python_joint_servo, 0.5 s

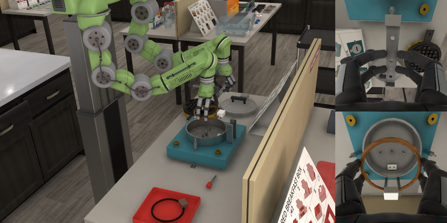R joints -33 0 48 66 116 152 58, 449 44 203, 0 -1 -100, -1 100 -1, 120, tips 19 -68 147, 18 67 147, -18 67 147, -18 -68 147. L joints 12 -22 64 72 116 153 104, 439 278 201, 1 -1 -100, -100 0 -1, 16, tips 18 17 130, 18 -15 130, -18 -16 130, -18 17 130. Torso joints 848. Base. Camera 1058 -1456 1092, -42 77 -48, 89 44 -7
right.servo_j([-0.569, 0.006, 0.839, 1.146, 2.026, 2.661, 1.020])
right.gripper.move(0.120)
right.move_thumb(0.019, -0.068, 0.147)
right.move_index(0.018, 0.067, 0.147)
right.move_middle(-0.018, 0.067, 0.147)
right.move_ring(-0.018, -0.068, 0.147)
left.servo_j([0.211, -0.377, 1.118, 1.261, 2.026, 2.666, 1.809])
left.gripper.move(0.016)
left.move_thumb(0.018, 0.017, 0.130)
left.move_index(0.018, -0.015, 0.130)
left.move_middle(-0.018, -0.016, 0.130)
left.move_ring(-0.018, 0.017, 0.130)
torso.move(0.848)
base.move(0.000, 0.000, 0.000)

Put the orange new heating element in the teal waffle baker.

right.servo_j([-0.571, -0.002, 0.844, 1.152, 2.023, 2.663, 1.019])
right.gripper.move(0.105)
right.move_thumb(0.017, -0.042, 0.150)
right.move_index(0.019, 0.030, 0.151)
right.move_middle(-0.017, 0.027, 0.150)
right.move_ring(-0.017, -0.028, 0.150)
left.servo_j([0.212, -0.384, 1.123, 1.265, 2.024, 2.668, 1.807])
left.gripper.move(0.002)
left.move_thumb(0.018, 0.015, 0.129)
left.move_index(0.018, -0.008, 0.126)
left.move_middle(-0.018, -0.009, 0.127)
left.move_ring(-0.018, 0.009, 0.127)
base.move(-0.019, 0.008, 0.000)
